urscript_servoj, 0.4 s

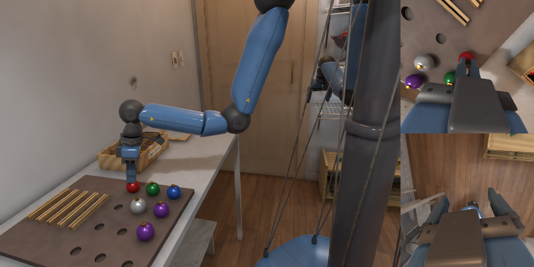R joints 33 -4 117 0 -93 0, 412 -432 81, 29 -19 -94, -54 -84 0, 94. L joints 71 14 94 0 -97 0, 240 670 69, 6 19 -98, 94 -34 -1, 11. Torso joints 781. Base. Camera -489 751 477, 84 -40 -37, -46 -88 -9
servoj([0.5776, -0.0660, 2.0369, 0.0016, -1.6214, -0.0056]) # right
rq_move(0) # right
servoj([1.2310, 0.2471, 1.6465, -0.0057, -1.6928, -0.0046]) # left
rq_move(225) # left
set_torso([0.781])
set_base([0.000, 0.000, 0.0000])

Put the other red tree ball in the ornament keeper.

servoj([1.2152, 0.2896, 1.7631, -0.0049, -1.8514, -0.0068]) # left
rq_move(233) # left
set_base([0.000, 0.000, -0.0001])
